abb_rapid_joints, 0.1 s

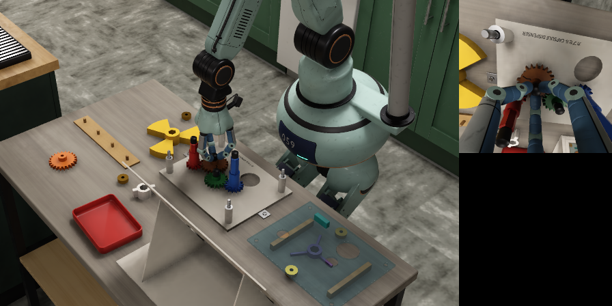R joints 1 10 131 0 29 -71, 326 -4 43, -1 0 -100, 34 94 -1, 11, tips 0 -13 146, 12 7 146, -12 7 146. Torso joints 165. Base. Camera 1171 1030 1115, -51 -59 -63, -77 64 2
MoveAbsJ [0.6,9.7,130.6,0.1,29.3,-70.6], vmax, fine, tool0;
g_MoveTo 11.4;
Set_thumb [0.0,-13.1,146.0];
Set_index [12.3,7.2,145.7];
Set_middle [-12.0,6.8,145.6];
Set_torso [165.2];
Set_base [0.0,0.0,0.0];

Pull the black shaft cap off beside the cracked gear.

MoveAbsJ [0.6,8.9,130.4,0.0,30.2,-70.5], vmax, fine, tool0;
g_MoveTo 0.0;
Set_thumb [0.0,4.3,136.6];
Set_index [-9.6,-5.7,130.8];
Set_middle [8.2,-5.2,131.5];
Set_base [-0.1,-0.1,0.0];
